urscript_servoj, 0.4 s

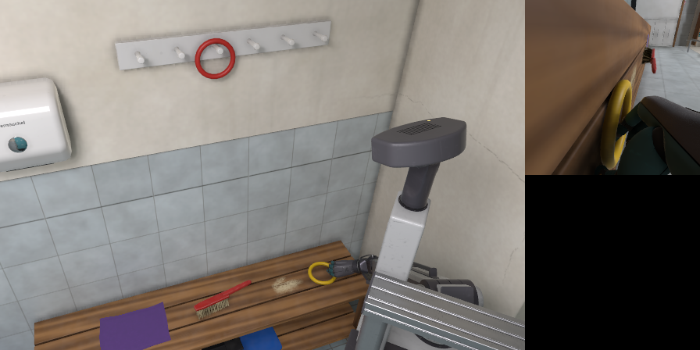R joints -25 49 287 -100 55 -7, 583 431 11, 52 59 -62, -75 66 0, 16, tips 14 23 122, 15 72 123, 6 36 87, -9 32 78, -18 32 70. Torso joints 604. Camera -967 182 1750, 73 30 -61, 41 -91 3
servoj([-0.4411, 0.8482, 0.287, -1.7517, 0.9572, -0.1203])
rq_move(212)
set_thumb([0.014, 0.023, 0.122])
set_index([0.015, 0.072, 0.123])
set_middle([0.006, 0.036, 0.087])
set_ring([-0.009, 0.032, 0.078])
set_little([-0.018, 0.032, 0.070])
set_torso([0.604])

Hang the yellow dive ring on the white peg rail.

servoj([-0.4403, 0.8482, 0.287, -1.7522, 0.9582, -0.1198])
rq_move(219)
set_thumb([0.015, 0.027, 0.122])
set_index([0.015, 0.068, 0.123])
set_ring([-0.009, 0.032, 0.077])
set_little([-0.018, 0.032, 0.071])
